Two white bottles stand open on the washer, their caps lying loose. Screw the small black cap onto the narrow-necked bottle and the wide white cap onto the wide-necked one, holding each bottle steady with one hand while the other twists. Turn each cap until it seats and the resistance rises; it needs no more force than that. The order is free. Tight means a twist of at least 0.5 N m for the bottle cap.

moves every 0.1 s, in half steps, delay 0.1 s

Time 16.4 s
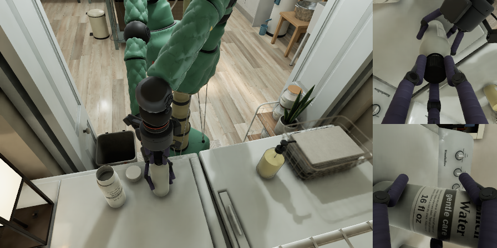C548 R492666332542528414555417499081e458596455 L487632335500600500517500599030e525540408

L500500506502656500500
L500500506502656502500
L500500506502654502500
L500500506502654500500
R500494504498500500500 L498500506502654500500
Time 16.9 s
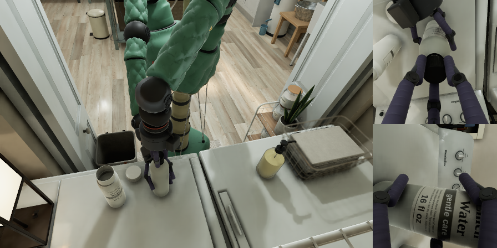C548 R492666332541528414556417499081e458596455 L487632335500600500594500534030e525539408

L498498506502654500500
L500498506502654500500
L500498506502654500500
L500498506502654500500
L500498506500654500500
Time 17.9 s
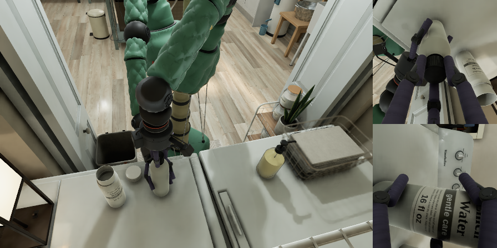C548 R492666332541528413555417499081e458596455 L487633335500600499483499402030e525539408

L500498506500606500500
L500498506500580500500
L500498504500560500500
L500498504500538500500
hold
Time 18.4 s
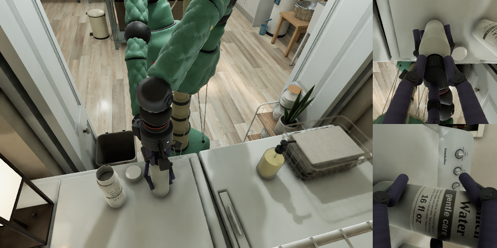C548 R491666332539528412556417498081e459597455 L486633335499600499425499434030e526538408

L498498504500514500500
hold
hold
hold
R502496506500494500521 L500498506500504500521
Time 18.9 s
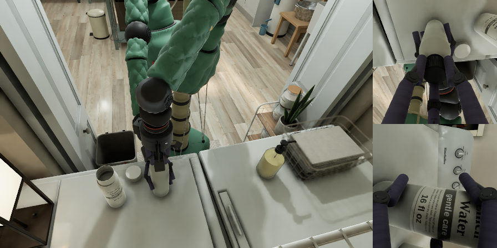C548 R492666332539528412555417499081e459597455 L487633335500600500419500441030e525539408

hold
hold
hold
hold
L500494502
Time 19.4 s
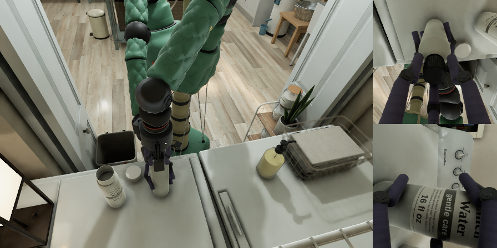C548 R492666332541528413555417499081e458597455 L486633335500600500418500442048e525539408

hold
hold
hold
hold
R497494508 L500492504
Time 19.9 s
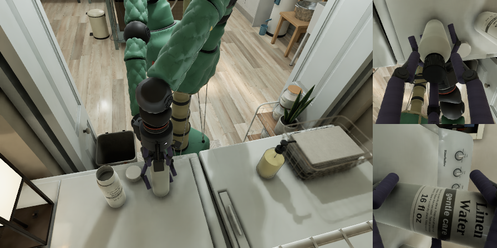C548 R492666332542528414555417500102e458596455 L486633335500600500418500443051e525539408

R490488525e486478501 L500478504
R479482547 L500458504
R467472572 L500434504
R456470587 L498418506500496500500
R434470588500504500500 L489428509500466500500
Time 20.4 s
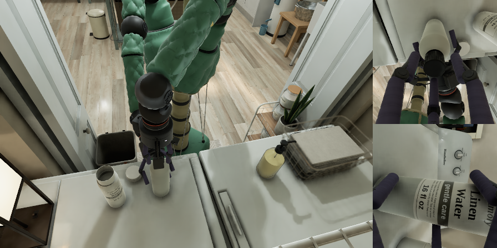C548 R489665337542528413556417500102e454590457 L486628335500600500418500443051e526537409

R413474579500510500500 L479450515502432500536
R390478563500514500500 L467478520502404498500
R372484552500518498500 L458498525504390498500
R357486545500520498500 L452518531504386496500
R349488541500522500500 L450530535506384496500
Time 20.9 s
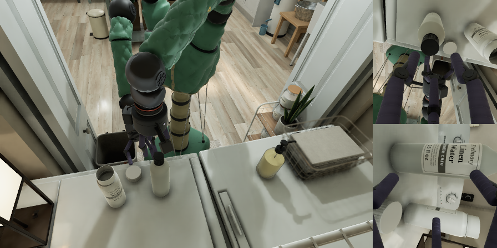C548 R472660351536528411555417496102e443579466 L482620337500600501449501414055e524534411

R343488540500524500500 L446540537506382496500
R339488540500526500500 L446548537504382496500
R335488540500528500500 L448554537504382494500
R343488538500526502500 L448556535502380494500
R386490529500520502500 L452564535503378492500
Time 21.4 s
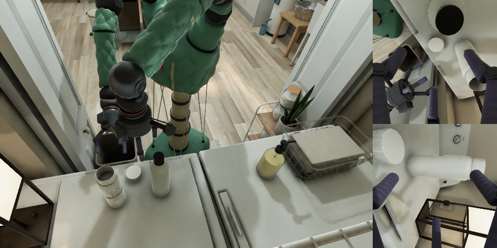C548 R441659359521528406554417487102e430575474 L472628344501600505527505404087e518538410

R435494520 L458568535503374492500
L466574532503372490500
L474578530503370490500e473544486
L481578523499370490500
L485580515497370490500
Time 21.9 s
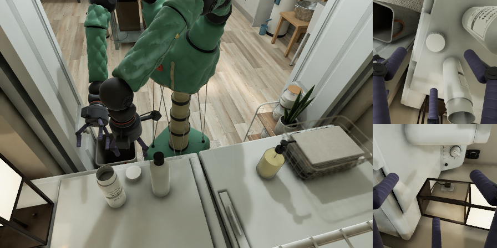C548 R427658362513528405553417483102e425574478 L464642350501600508590502457087e512545409

L488580505493370492500
L488578497490370493500
L489576491488372497500
L489570485486378499500
L491550489490412501500
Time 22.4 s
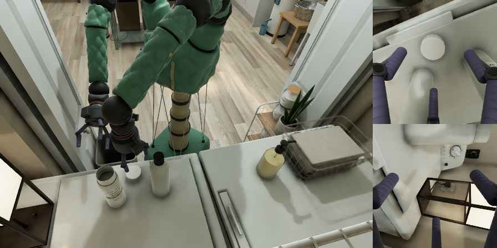C548 R427658362513528405553417483102e425574478 L461659350501600505591497542087e508554407

L494526494494448502500
hold
L500500502498492500500
hold
R500496502
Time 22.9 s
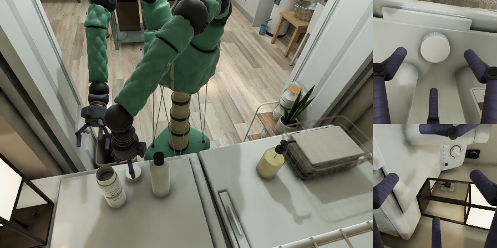C548 R427658362513528405553417483102e425574478 L460665348500600500567500574087e507558407

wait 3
R502496502
hold
hold
L502522500
L504548500
R500498502 L504572500
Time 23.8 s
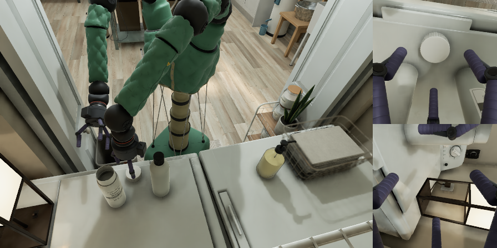C548 R427658362513528405553417483102e425574478 L460666348500600500567500574087e507559407

L504580500
L502570500
L502558502
L502534504498500500500
hold
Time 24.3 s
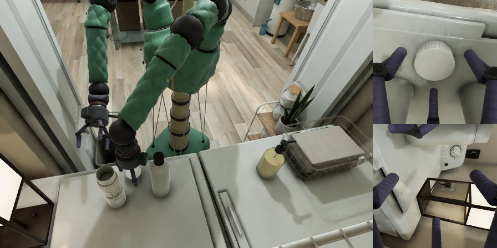C548 R427658362513528405553417483102e425574477 L460680348500600500567500574087e506570405

L500504504
L500500504500500500460
L500498504500500500460
L500496502500500500460
hold
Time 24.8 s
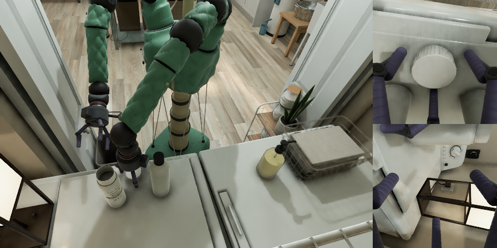C548 R427658362513528405553417483102e425574477 L460683348500600500567500574087e505572405

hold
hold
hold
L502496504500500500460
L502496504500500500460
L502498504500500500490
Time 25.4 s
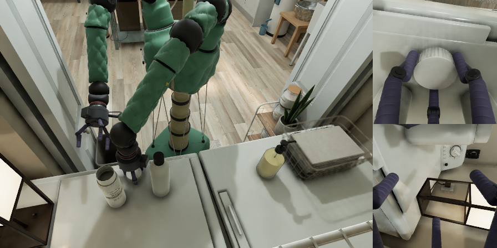C548 R427658362513528405553417483102e425574477 L460683348500600500567500574056e505572405

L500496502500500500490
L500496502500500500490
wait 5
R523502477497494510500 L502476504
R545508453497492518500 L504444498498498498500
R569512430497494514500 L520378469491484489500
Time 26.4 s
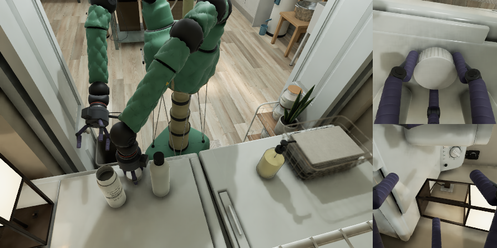C548 R428658360513528405555418484102e425575477 L460682348500600500567500574056e505571405

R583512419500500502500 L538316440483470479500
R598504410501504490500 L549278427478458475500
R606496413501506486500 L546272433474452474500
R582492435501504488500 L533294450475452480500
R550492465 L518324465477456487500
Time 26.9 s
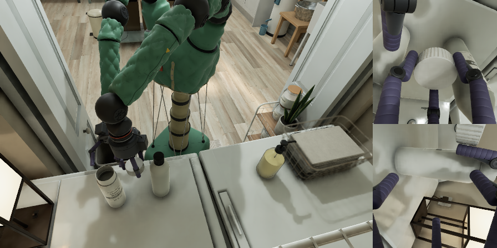C548 R445660343514528405555418484102e437583467 L467647337514598489550502587058e507554408

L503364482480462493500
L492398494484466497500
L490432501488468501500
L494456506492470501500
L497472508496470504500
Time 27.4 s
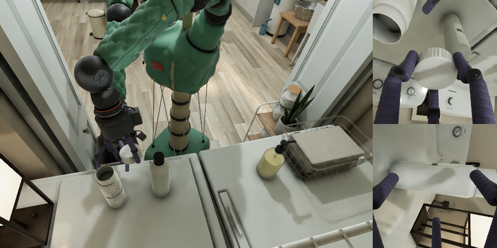C548 R449660340514528405553417483102e441585465 L467624333521596483526512596057e507543412

L501482508496470504500
L501486508498470504500
L499490510498470504500
L493490510498470506500
L489492509497470508500
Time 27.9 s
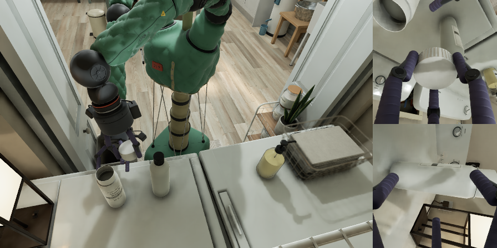C548 R450660340514528405553417483102e441585465 L467621334522596485506514599056e506543412

L485494509499470510500
L483494509499470512500
L485496509499468512500
L487496509501468512500
L489496509501468512500
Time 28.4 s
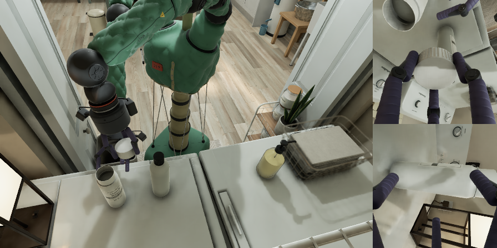C548 R450660340514528405553417483102e441585465 L464621335518598488484514598056e505544412

L490494507501468512500
L490492507503466512500
L487490509503466512500
L483490509503468514500
L479488509503468514500
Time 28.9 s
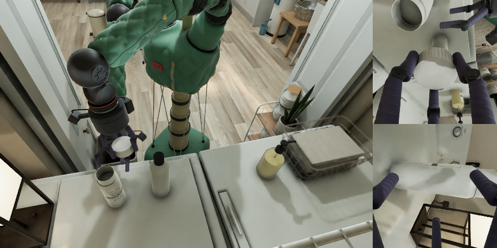C548 R450660340514528405553417483102e441585465 L462620336512599494461510592056e505545411

L477486509503468514500
L477486511505468514500
L479486509505468514500
L481486509505470514500
L488488507505478510500
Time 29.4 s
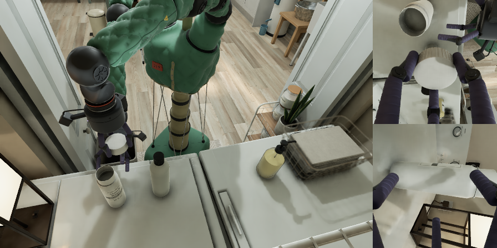C548 R450660340514528405553417483102e441585465 L458618336503600498442503581056e505546410

L494492508
hold
L500496506500498500500
hold
hold
R504506476 L500498504
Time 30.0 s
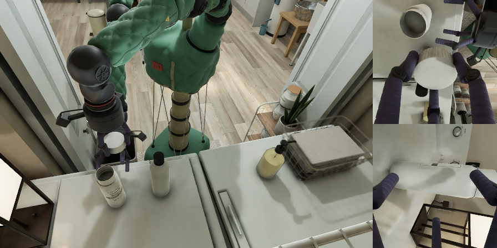C548 R450660340514528405553417483102e441585465 L457618337499600500435500576056e506546410

R507514448498502500500 L500500502498500500500
R511522425
R513524415 L500502500
R513520419 L500502502
R510516431500500500460
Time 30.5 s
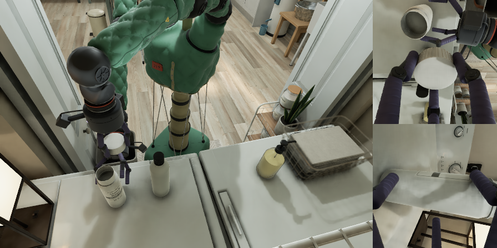C548 R451664328513527405553417484102e445595459 L456618336499600499435500576056e505547410

R507508456500500500460 L500500504
R503502478500500500460 L500502504498500500500
L500502504
R500496502500500500460 L500504502
R500494504500500500460 L500504502
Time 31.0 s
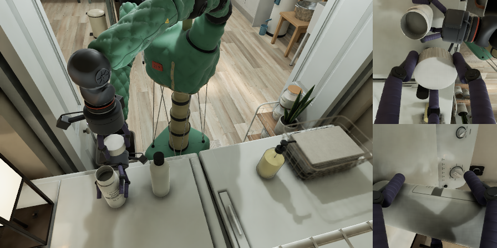C548 R452666320513527405553417483086e449604454 L456619336500600499435501576056e505547410

R500490506500500500490 L500506502
R505476512500498500490 L500506504
R512460525498496500490 L500506504
R525456546498492500500 L502508506
R538466567498486500500 L501508508
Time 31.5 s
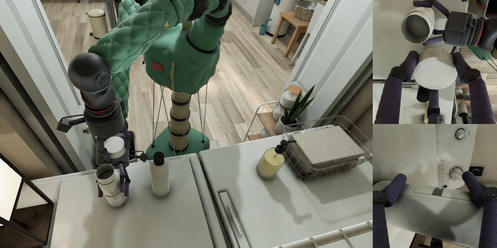C548 R453664321514527405553416484085e448602454 L456621335500600499435501576056e505548410

R542488571500484500500e483450519 L501512510
R536508562500486500500e485474511 L501516510500500500500
R525518542500490500500e492498503 L501520510
R514522525e496516496 L501522508502500498500
R505514512 L501516508
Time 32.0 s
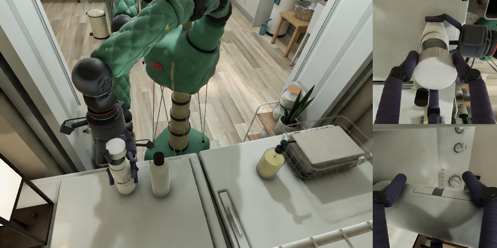C548 R460664332522527406554416488085e446592458 L456625336500600499435501576056e505549410

hold
hold
hold
hold
hold
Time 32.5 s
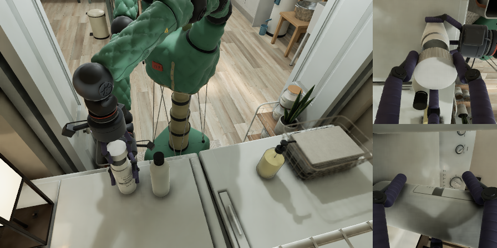C548 R460666333523527407554416489085e445594458 L457627337500600500435500576056e505550409

hold
hold
hold
L500496506
hold
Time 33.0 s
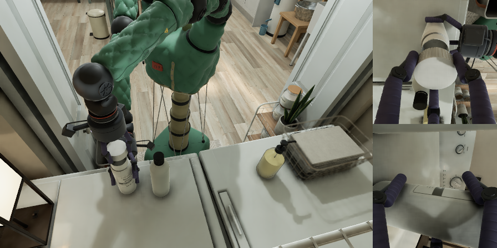C548 R460666333523527407554416489085e445594458 L457627337500600500435500576056e505550409

hold
L498512506
L494530504
L494540504
L496538504
L498530504
L500522504
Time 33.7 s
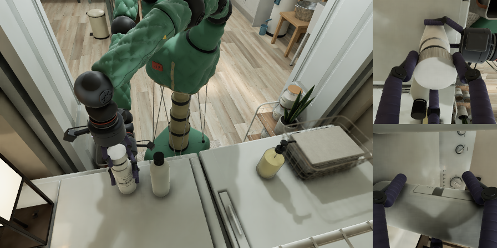C548 R460666333523527407554416489085e445594458 L456632337501600500435500576056e504553409

L500514506
hold
hold
hold
hold
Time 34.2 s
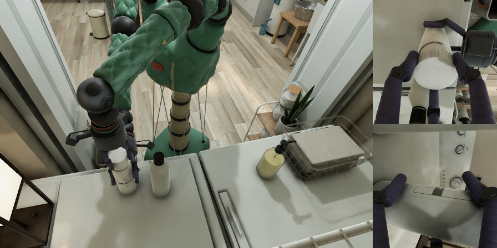C548 R460666333523527406554416489085e445594458 L456636337500600500435500576056e504555408

L500506504
L500514504
L502520504
L502520506500508500500
L502512506500546500500
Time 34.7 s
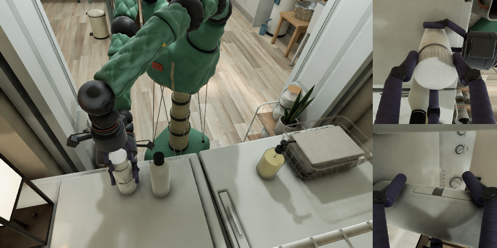C548 R460666333523527407554416489085e445594458 L456638337500600500436500576056e504556408

L500506506500592500500
L500502506500626502500
L500502506500644502500
L500502506500650502500
L500502506500654500500
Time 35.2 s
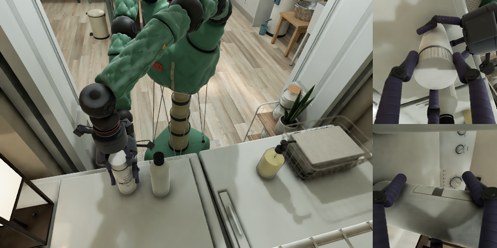C548 R460666333522528407554417488085e446594458 L456640337500600500487500599056e504556408

L500502506500654500500
R500494504498500500500 L500502506500654500500
L500502504500654502500
L500502504500654502500
L500500504500654502500
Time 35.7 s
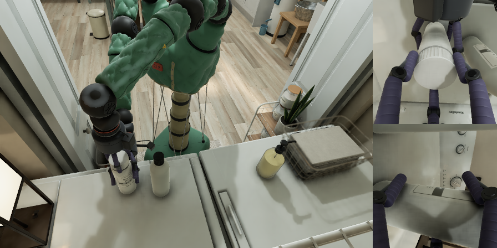C548 R460666333522528407554417488085e446594458 L456640337500600499578500562056e504556407

L500500504500654502500
L500500504500654502500
L500500504500654502500
L500500504500654502500
L500500504500654502500
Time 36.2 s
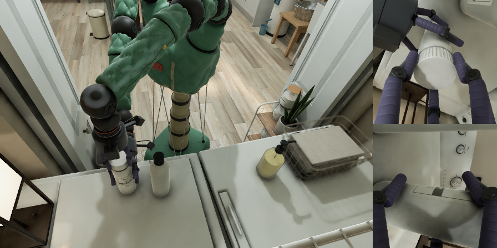C548 R460666333522528407554417488085e446593458 L456640337500600500593500464056e504555407

L500500504500654502500
L500500504500654502500
L500500506500654502500
L500500506500654502500
L500500506500654502500
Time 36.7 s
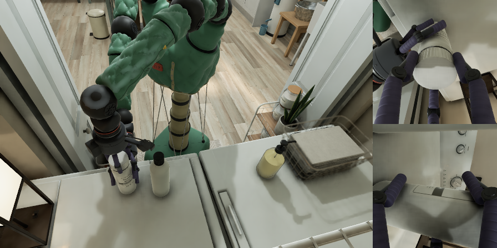C548 R460666333522528407554417488085e446593458 L456640337500600500516500401056e504555407

L498500506500652500500
L498500504500632500500
L498500506500608500500
L500500506500582502500
L500498506500562502500
